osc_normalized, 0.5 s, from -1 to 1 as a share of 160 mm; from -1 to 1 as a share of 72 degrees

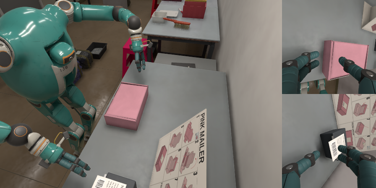R 474 -474 113, 77 -3 -63, 62 -17 76, 40, tips 0 -29 146, 12 28 147, -12 28 146. L 531 97 156, 23 -41 -88, 5 -90 43, 44, tips 0 31 145, 12 -30 147, -12 -30 147. Base. Camera 762 -645 726, -22 68 -70, 96 27 -3

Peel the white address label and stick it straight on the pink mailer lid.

[-0.009, -0.058, -0.011, -0.045, -0.016, 0.040, 0.37, 0.000, 0.000, 0.000, 0.000, 0.000, 0.000, 0.000, 0.000, 0.000, 0.000, 0.000, 0.000, 0.000, 0.000, 0.000, 0.31, 0.000, 0.000, 0.000, 0.000, 0.000, 0.000, 0.000, 0.000, 0.000, 0.000, 0.000, 0.000]
